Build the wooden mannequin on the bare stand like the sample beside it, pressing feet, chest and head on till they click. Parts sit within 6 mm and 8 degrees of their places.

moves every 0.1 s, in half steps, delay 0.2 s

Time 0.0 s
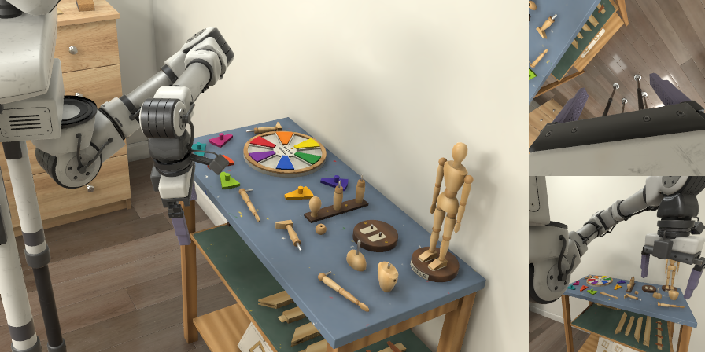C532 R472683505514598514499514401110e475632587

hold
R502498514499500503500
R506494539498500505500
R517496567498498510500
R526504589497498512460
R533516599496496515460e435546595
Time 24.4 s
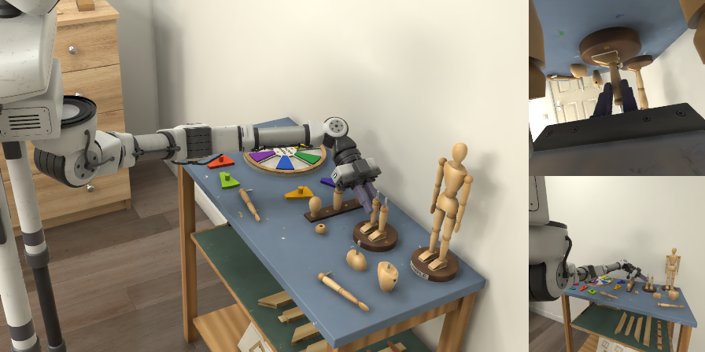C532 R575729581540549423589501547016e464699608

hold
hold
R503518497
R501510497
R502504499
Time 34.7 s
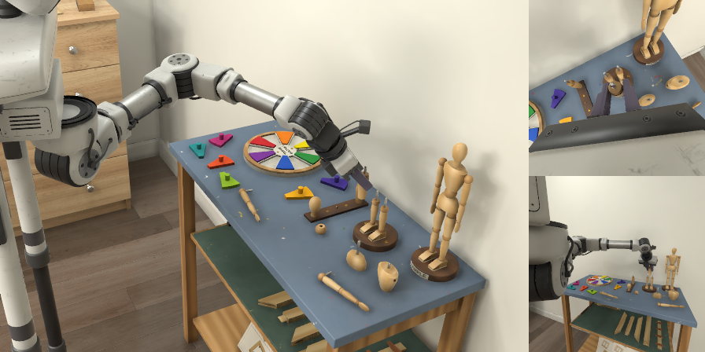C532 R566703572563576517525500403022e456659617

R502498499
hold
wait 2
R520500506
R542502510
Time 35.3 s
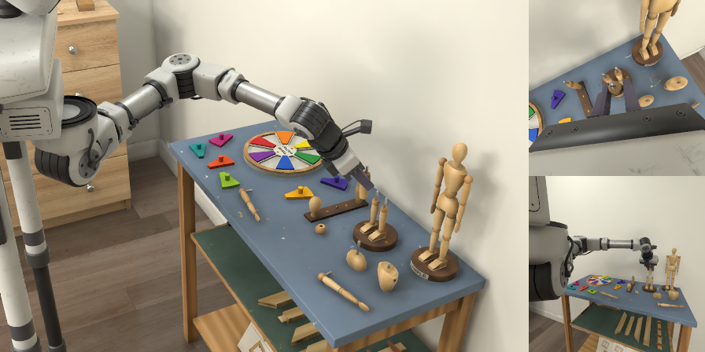C532 R567703572563576517525500403022e457658617

R551502512
R552502514502500499500
R545504513
R535512509
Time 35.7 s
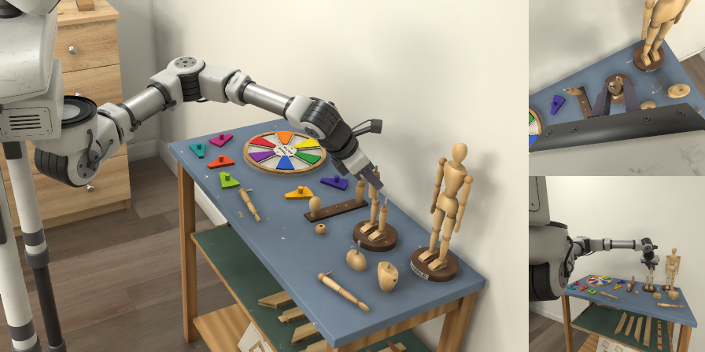C532 R574703574563576517525500403022e461659614

R519516504
R508518503
hold
hold
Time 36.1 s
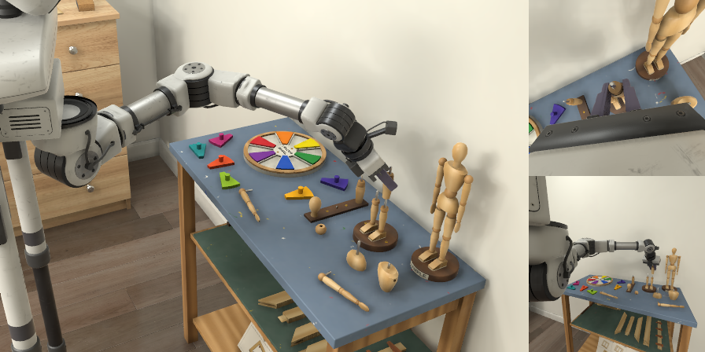C532 R581705576563576517525501403022e466661611

R500500500
hold
R500502500
R500514500
R500526500
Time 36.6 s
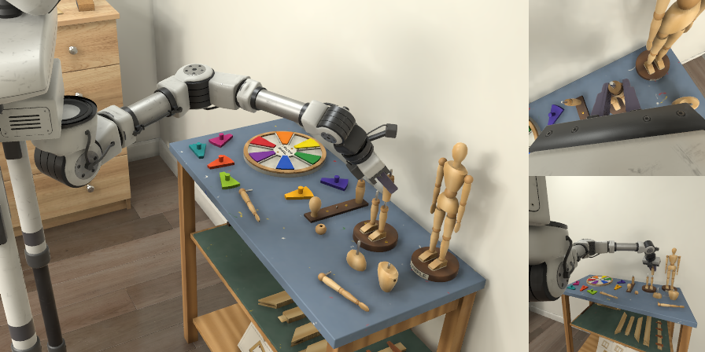C532 R581707576563576517525501403022e466662611

R500528500
R500522500
R500514500
hold
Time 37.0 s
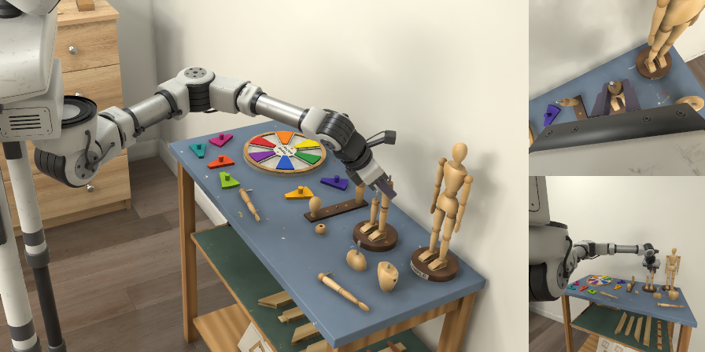C532 R581711576563576517525501403022e466664611

hold
R500504500500500500512
hold
hold
hold
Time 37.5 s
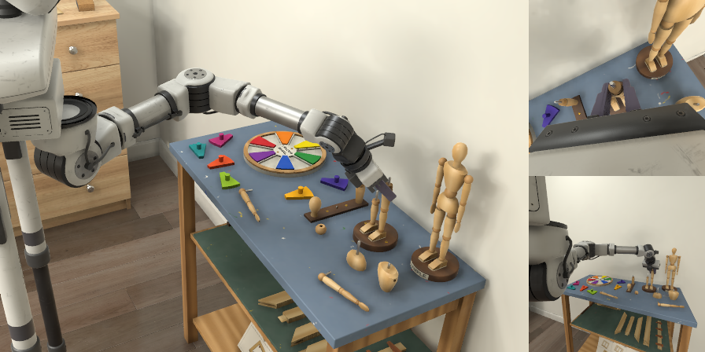C532 R581712576564575517525501403022e466665611

hold
R500498500
hold
hold
R486484498
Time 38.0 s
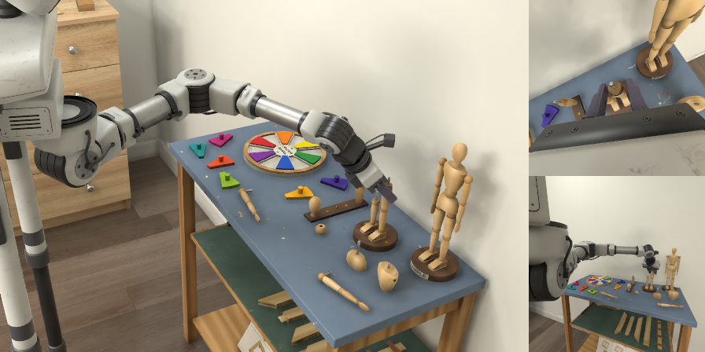C532 R581712576563575517525501403034e466665611

R473466492
R464456492501500502500
R464458492502502504500
R464464503505510511500
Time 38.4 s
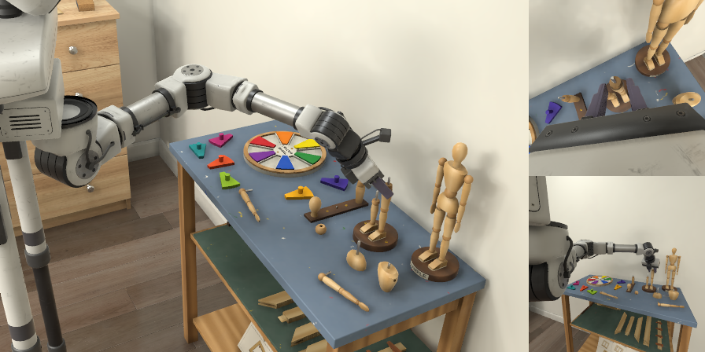C532 R578708575563575517525501403034e464663612

R464472518511518519513
R468486542514524522500
R473500562512528523500
R479514575508530523500
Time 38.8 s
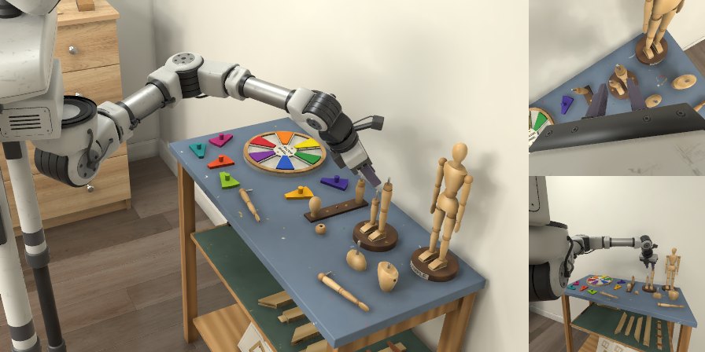C532 R570701577557580516516508402034e460657615

R484520577504532520500
R489526573499536513500
R493530564494538507500
R497532563489536500500
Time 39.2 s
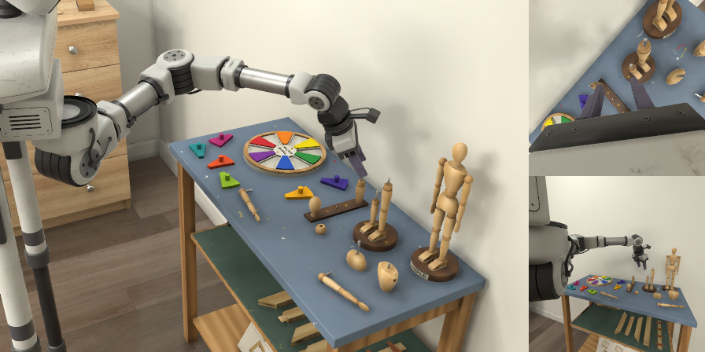C532 R566704592548587509492514401047e454657618

R501532561485534496500
R503534562483532490500
R505538561482530484500
R507544556483526481500
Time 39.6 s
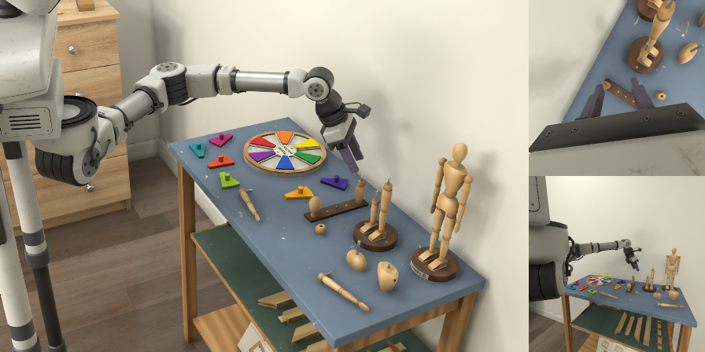C532 R565710605547587488467505406047e449667623

R510546548487522480500
R510538533490514483500
R508526518493508488500
R505512507
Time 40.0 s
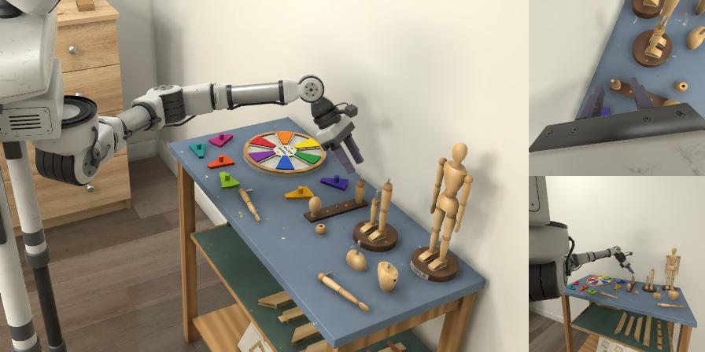C532 R567719616554578469451500413047e446682624

R503506503499502498500
hold
hold
hold
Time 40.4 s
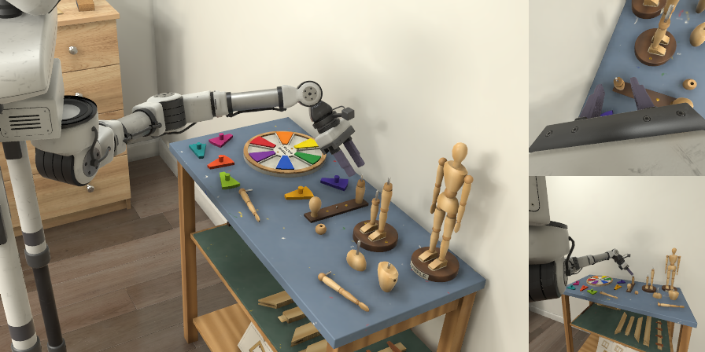C532 R568722617557575466448500414047e446686623

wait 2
R507520495
R513542490
R518554487
R518552487
R516542491
